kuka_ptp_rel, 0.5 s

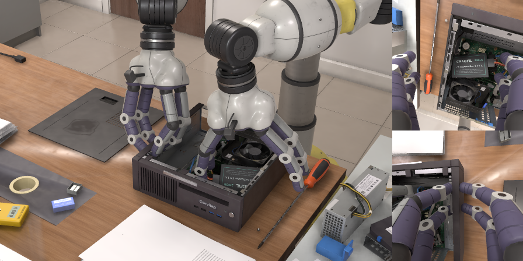R joints 78 -13 -59 28 55 -73 122, 1000 116 80, 30 22 -93, 11 -98 -19, 9, tips 29 -19 234, 29 16 232, -29 19 232, -29 -7 232. L joints 84 12 -79 32 -108 100 -52, 941 360 78, -11 16 -98, 31 -93 -19, 202, tips 29 116 235, 29 -115 234, -29 -116 235, -29 115 234. Torso joints 590. Camera 1924 924 930, -67 -50 -55, -61 79 2

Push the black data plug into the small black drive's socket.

R: PTP_REL {A1 0.05, A2 0.02, A3 0.01, A4 0.06, A5 0.01, A6 -0.08, A7 0.03}
R: GRIP(0.0)
L: PTP_REL {A1 -1.00, A2 0.73, A3 1.77, A4 1.39, A5 -1.67, A6 0.31, A7 0.41}
L: GRIP(201.2)
SET_torso({t1 -1.0})
